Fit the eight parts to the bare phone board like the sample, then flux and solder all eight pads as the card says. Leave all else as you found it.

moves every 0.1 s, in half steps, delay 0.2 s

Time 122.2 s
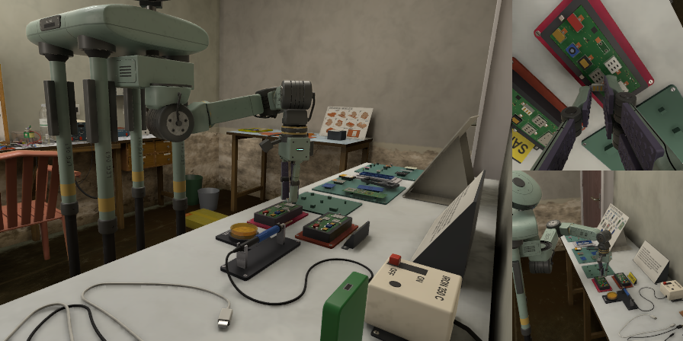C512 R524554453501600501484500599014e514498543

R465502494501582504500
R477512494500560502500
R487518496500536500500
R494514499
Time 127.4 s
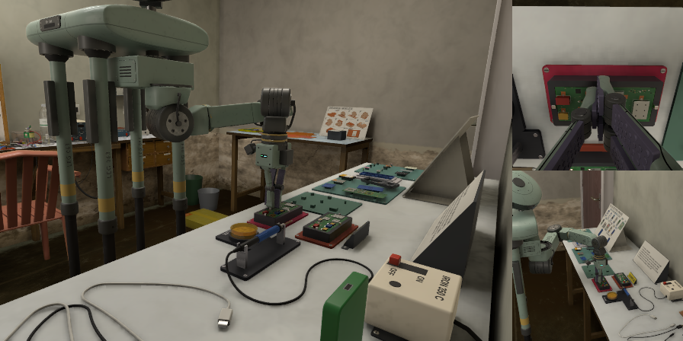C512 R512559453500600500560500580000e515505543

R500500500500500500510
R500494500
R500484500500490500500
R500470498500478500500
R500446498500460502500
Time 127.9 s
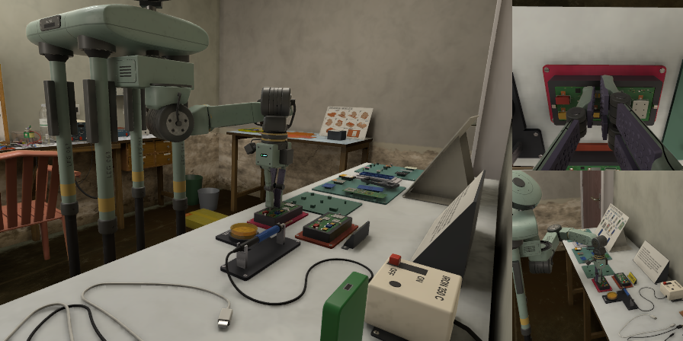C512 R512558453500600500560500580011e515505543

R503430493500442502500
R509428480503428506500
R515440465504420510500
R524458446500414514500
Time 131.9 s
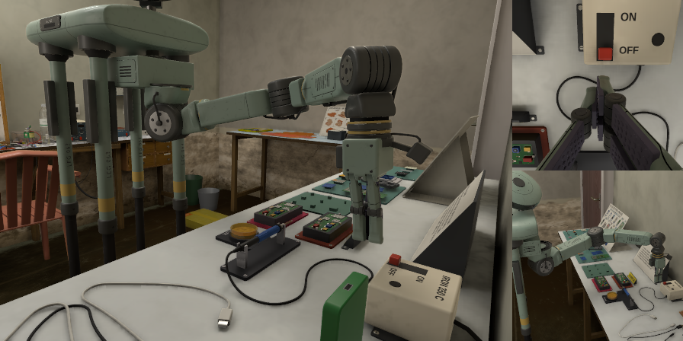C512 R546546374508600494440500420000e521494465

R507522493
R514526488
R518520485
R521510482
R525502480
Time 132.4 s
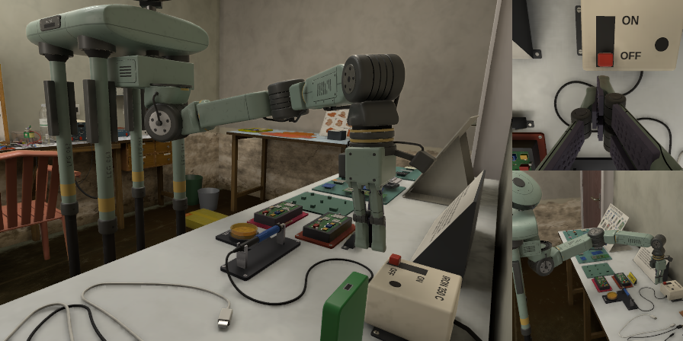C512 R547549372508600494440500420000e521496464

R532500475
R540502469
R538502472
R534502474
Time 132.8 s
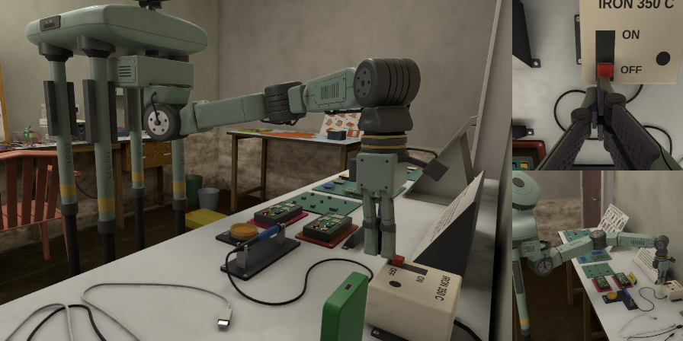C512 R551550369506600496440501420000e518498456

R527502479
hold
hold
hold
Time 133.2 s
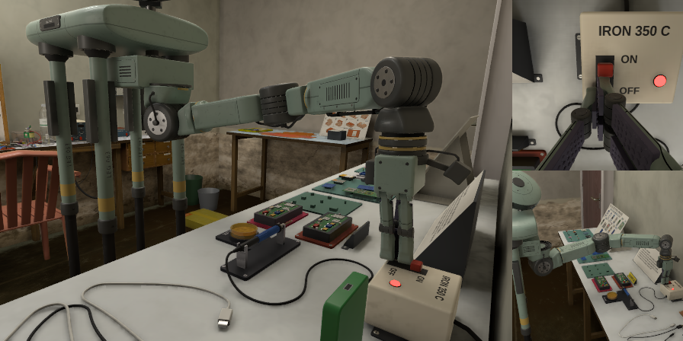C512 R555550367506600496440501420000e515499451

R516502487
R518502485
R516502487
hold
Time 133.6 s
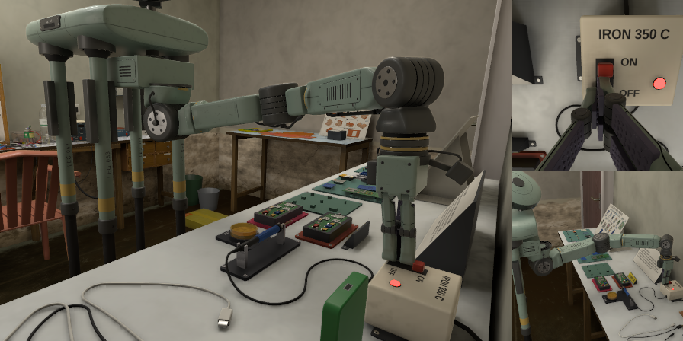C512 R555550366506600496440501420000e515499451

hold
R504498497
R495494505495498495500
R487482510495494495500
R480470515493486493500
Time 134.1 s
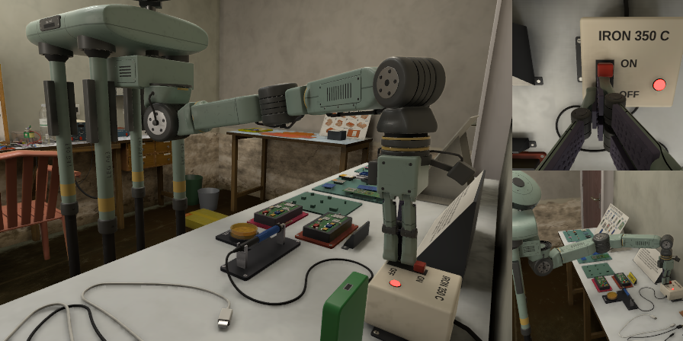C512 R555550366507600495440501420000e516498453

R471462521492472487500
R458460531489458482534
R446472541490448477500
R441490548492442477500
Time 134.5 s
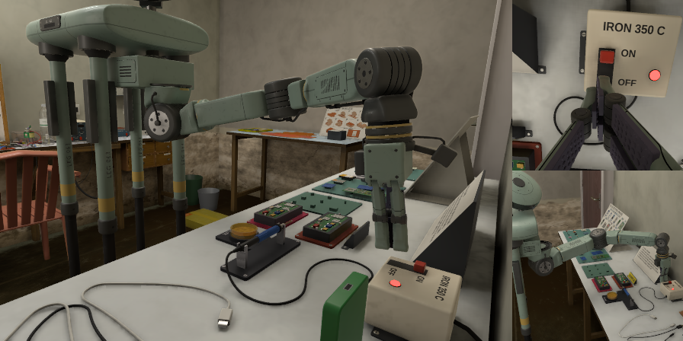C512 R552545369514599492449500414000e519494460

R437502549494440475500
R437506551496438472500e491466508
R436506553500436474500e484470486
R437506551504436475500
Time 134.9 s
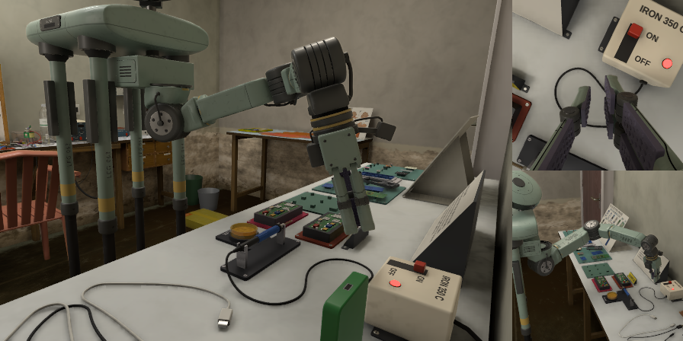C512 R538542379536593497491500400025e519482472

R435506551508436474500
R435504551510438474500
R435506551514438473500
R435510551520440472500
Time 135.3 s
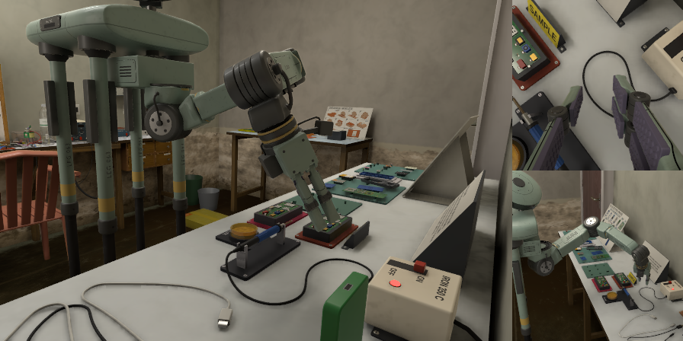C512 R526543389549586515530500405034e516478467

R441516546526444472500e459508422
R447520539528452473500e443490420
R458516529525462478500e438480429
R473508519518476485500e450482451
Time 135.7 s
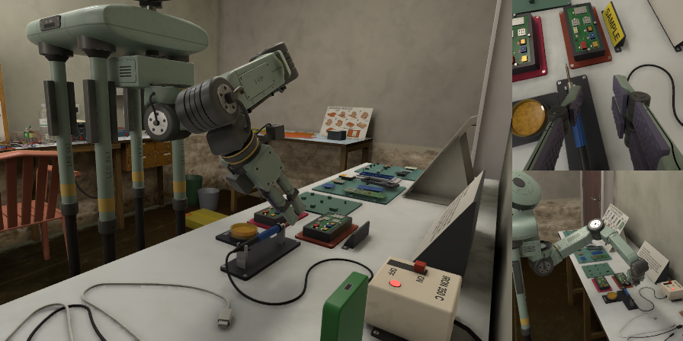C512 R512546400552569551570500428034e506477449

R487504510509488492500e472490474
R496502503504496497500
hold
hold
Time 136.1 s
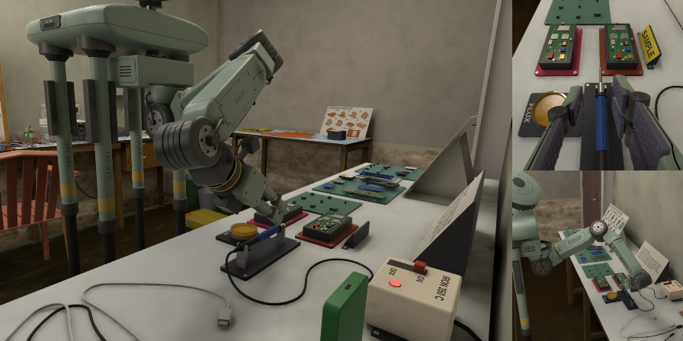C512 R507548404549557565580500440034e499474442

R506518499
R512534498
R510544496
R506540497
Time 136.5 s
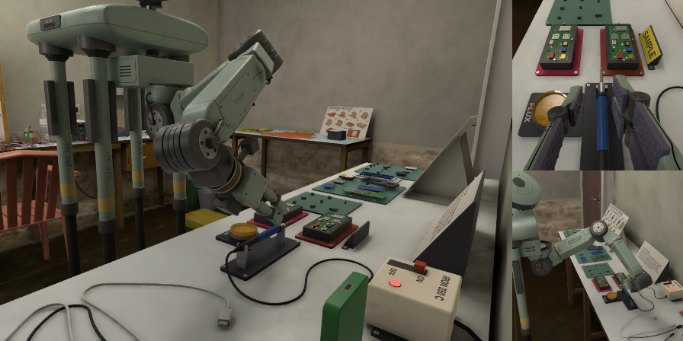C512 R507549404549557566580500440034e499475442

R502536500
R500528500
R498520500
R500512500
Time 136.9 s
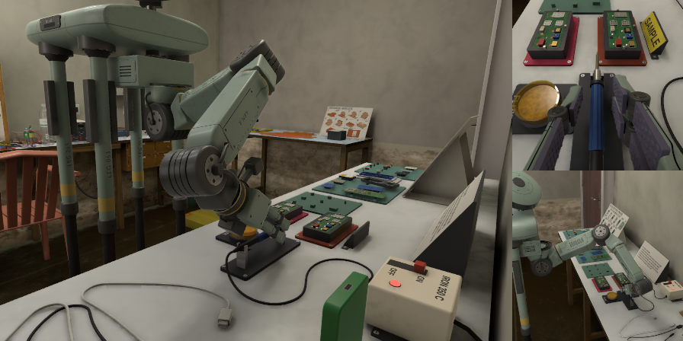C512 R509558403549557566580501440034e501481440

hold
hold
R500500500500502500466
hold
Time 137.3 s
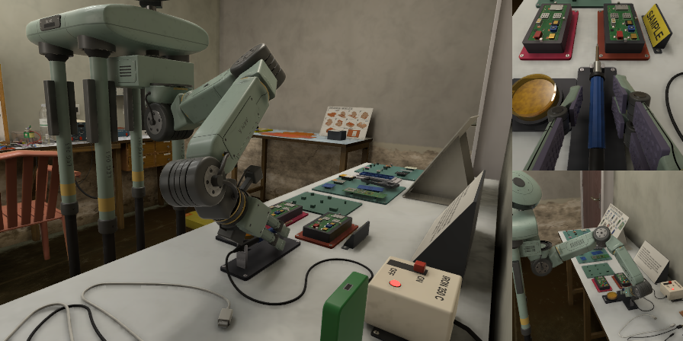C512 R509560403549557566580501440034e501482439

hold
hold
hold
hold
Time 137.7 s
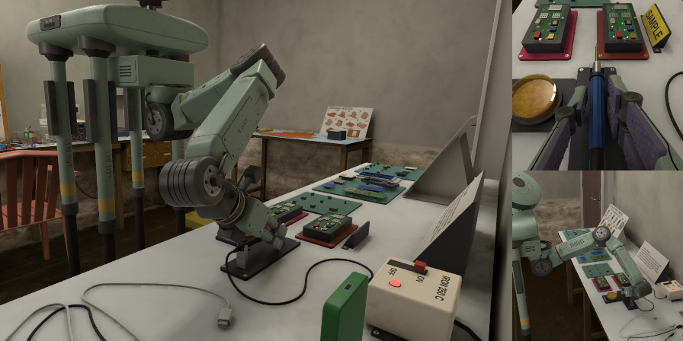C512 R509560403550557565579501439015e501482439

hold
hold
hold
hold
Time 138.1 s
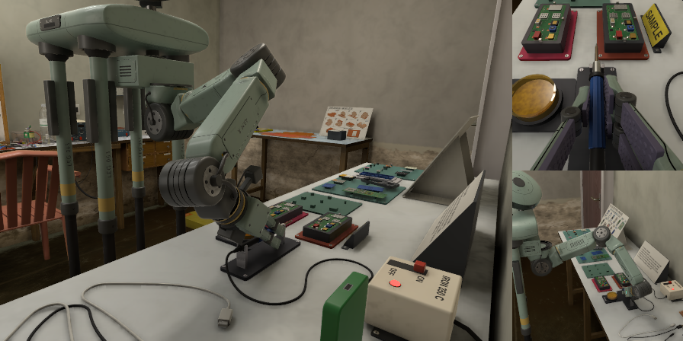C512 R509560403550557565579501439014e501482439

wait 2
R500486500
R498470500498500500500
R492454499493498505500
R486448500484498513500
R476450502473500521500
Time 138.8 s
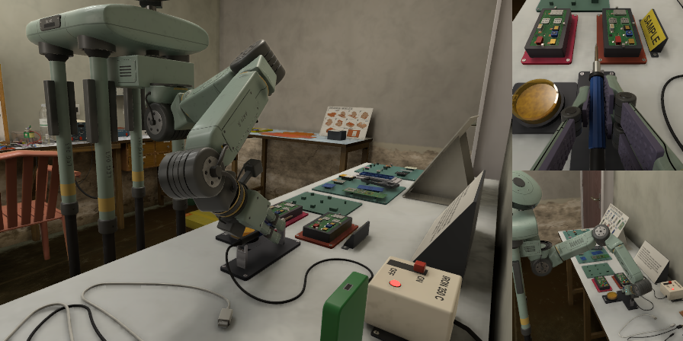C512 R509556403550558565579500439014e501480440

R468456503464500528500
R464460506461498533500e541470591
R467464509461498533500e560504598
R472468513461498533500e563520603
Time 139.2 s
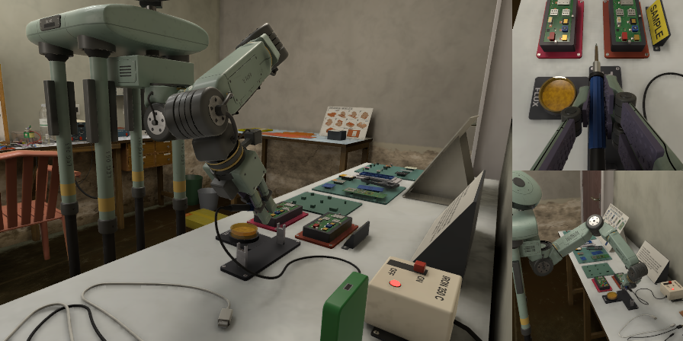C512 R503546403539577550579499439014e503469451

R474468514459498535500
R474470516459498535500e532496612
R475472518461500533500
R477474520459500533500
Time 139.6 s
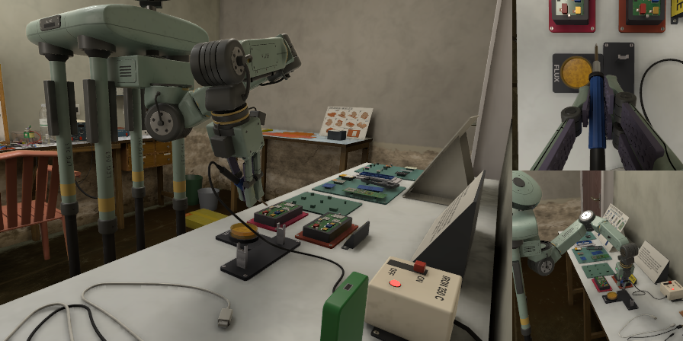C512 R497539406519595525580500440014e514470473

R479480522461500533500
R485498523461498533500
R489516522464500530500
R497530517475500522500
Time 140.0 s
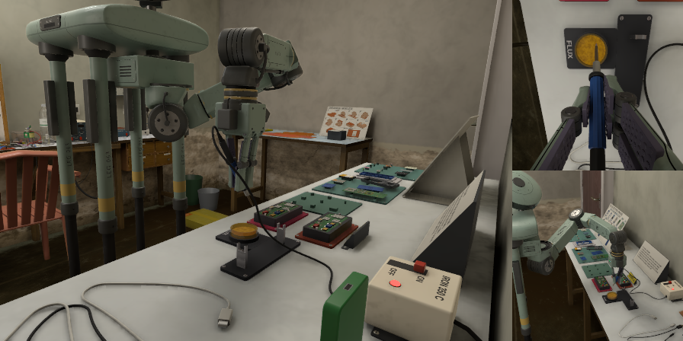C512 R492535411494600492580500440014e520476502

R500532510486500512500
R500522502
hold
R500500500
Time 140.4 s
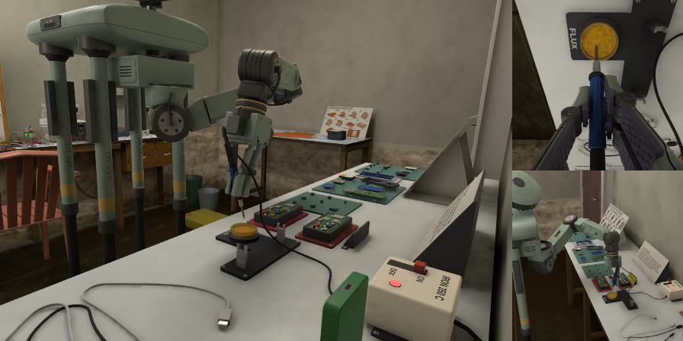C512 R491541413484597479580500440014e522486513

hold
hold
hold
hold
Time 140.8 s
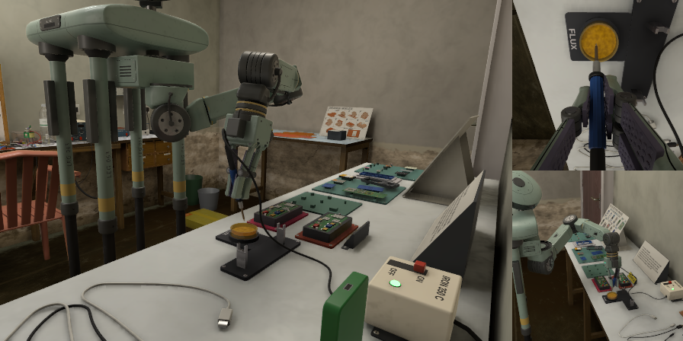C512 R491541413484597480580500440014e522485513

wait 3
R500510500
R500522498e506516499
R500524498
R500518500
R500512500
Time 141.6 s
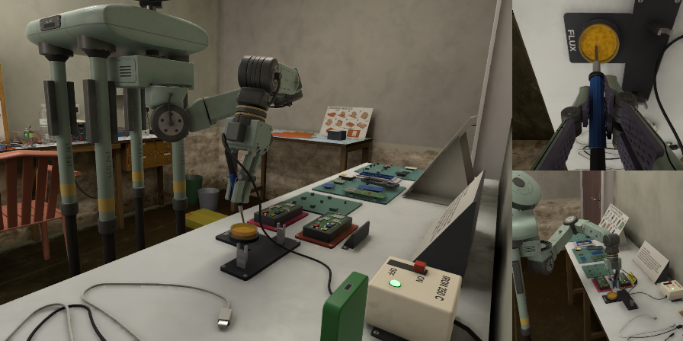C512 R491544413484597480580500440014e523488513

R500510500
hold
hold
hold
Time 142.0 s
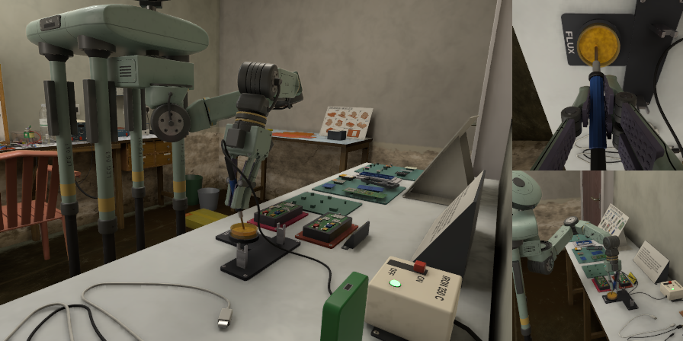C512 R491546413484597480580500440014e523488513

R500488500
R503474504
R513466520
R525470543
R544482572
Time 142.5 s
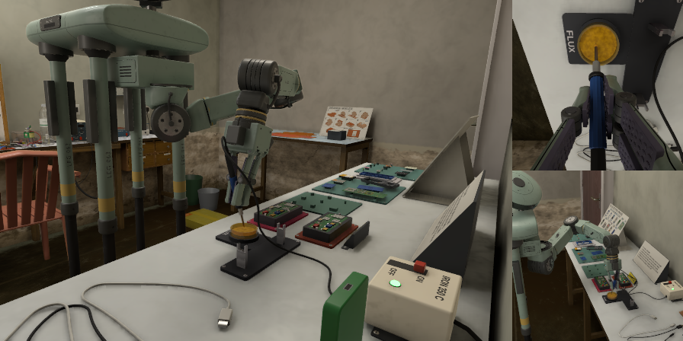C512 R492543413484597480580500440014e523487513

R558494594e476530603
R565500605
R564500607
R561500602
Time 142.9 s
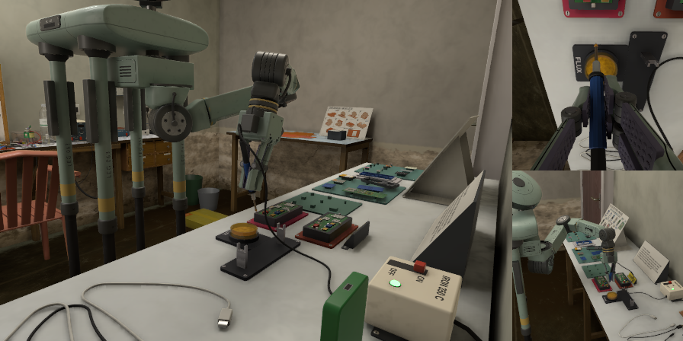C512 R500539426484597479580500440014e519489529

R555502592
R540512562e472528551
R524522537
R508522513
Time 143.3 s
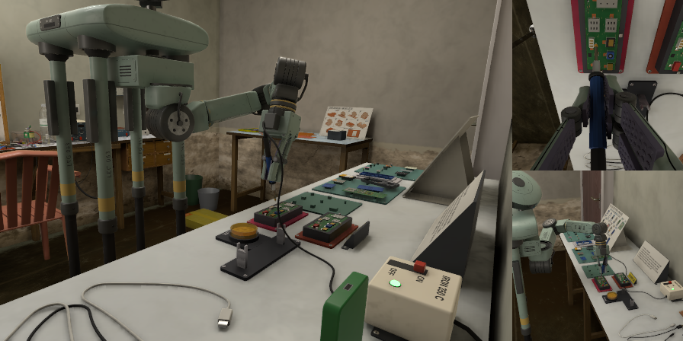C512 R513539450484596479580500440014e508497551

R503516504
R500512500
R500512500
hold
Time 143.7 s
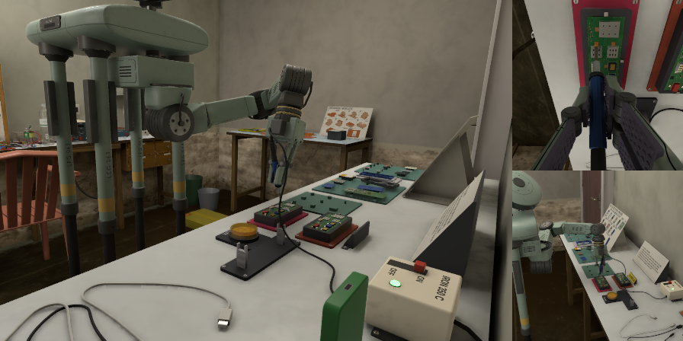C512 R515543452484597480580500440014e508499552

hold
hold
hold
hold
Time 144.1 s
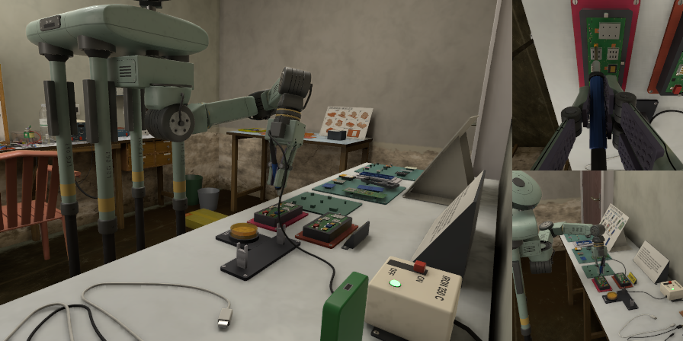C512 R515544452485597480580500440014e508500552

hold
hold
hold
hold
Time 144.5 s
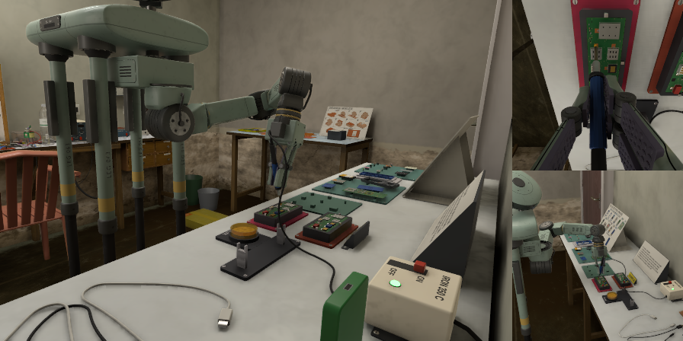C512 R515544452484597480580500440014e508500553

hold
hold
hold
hold
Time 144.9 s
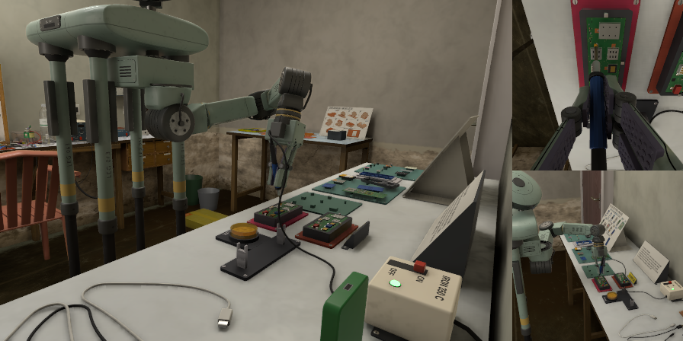C512 R515544452484597480580500440014e508500553

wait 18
R500490500
R502478502
R512480512
R520494521
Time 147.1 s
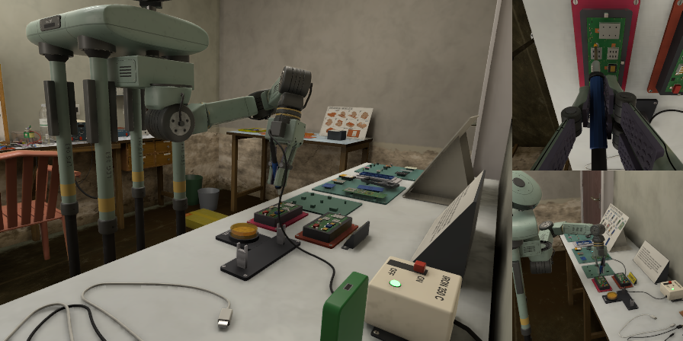C512 R515543452484597480580500440014e508499553

R517508518
R507516507
R500516500
R500512500
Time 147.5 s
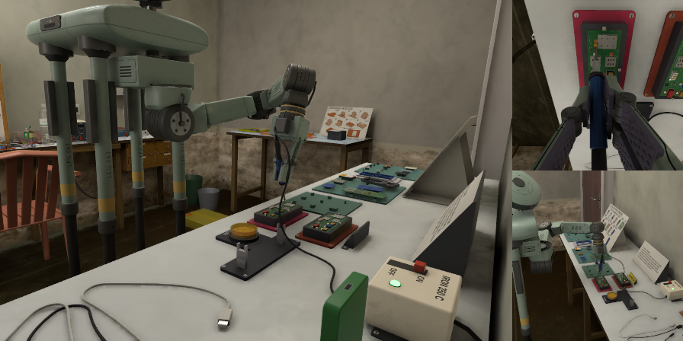C512 R518543456484597480580501440014e506500554

R500506500
hold
hold
hold
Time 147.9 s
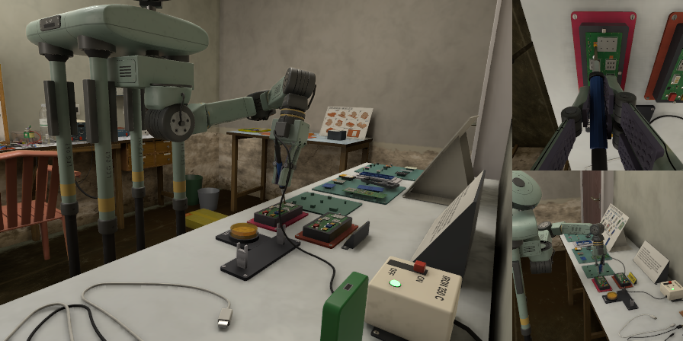C512 R518544455484597480580500440014e506500555

hold
hold
hold
hold
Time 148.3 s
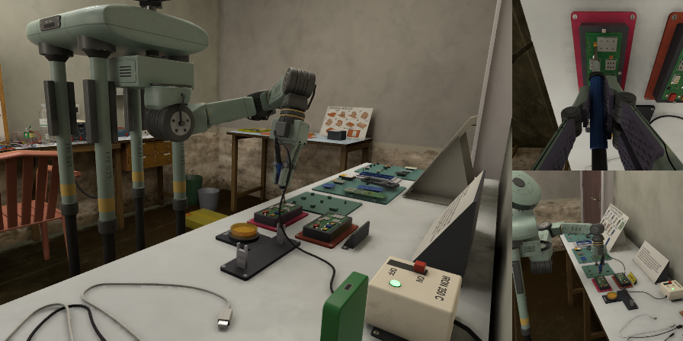C512 R518544455484597480580500440014e506500555

hold
hold
hold
hold
